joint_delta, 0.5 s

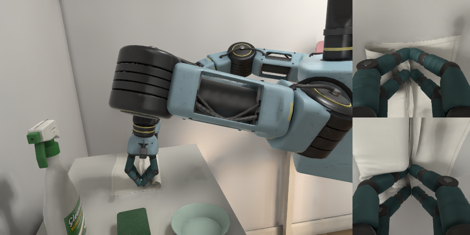R joints 105 -5 -122 55 104 -58 18, 626 35 27, 37 5 -93, 70 64 32, 0, tips 19 -11 131, 19 4 132, -19 7 133, -19 -8 133. L joints 117 42 -124 106 -85 72 97, 493 204 25, 13 11 -98, 77 61 17, 0, tips 19 3 129, 19 -7 129, -19 -9 132, -19 6 133. Torso joints 563. Base. Camera 37 694 399, 52 -80 -29, -85 -53 -7

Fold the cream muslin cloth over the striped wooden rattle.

R499500498501498502502500t500523487i500468477m500465476r500535476 L500500500500500500500526t500527504i500493502m500495499r500509499 B500500500
